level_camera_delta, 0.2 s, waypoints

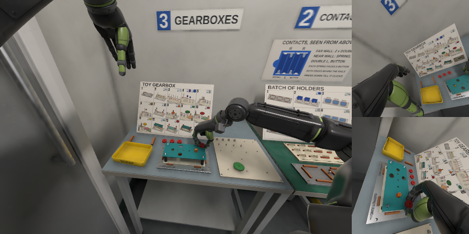R 116 385 428, 3 100 -1, -81 3 59, 17, tips 14 31 124, 23 62 125, 7 63 124, -10 41 57, -21 41 51. L -140 57 390, 0 100 -1, 10 -1 -100, 96, tips 15 12 123, 21 -106 124, 4 -106 125, -13 -107 122, -28 -104 102. Base. Camera 445, 0 50 87, 100 0 0

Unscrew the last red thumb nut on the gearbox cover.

R500503500497456502485t502517495i500494498m500493498r499501500l500501499 L500500500500500500500 B500500500
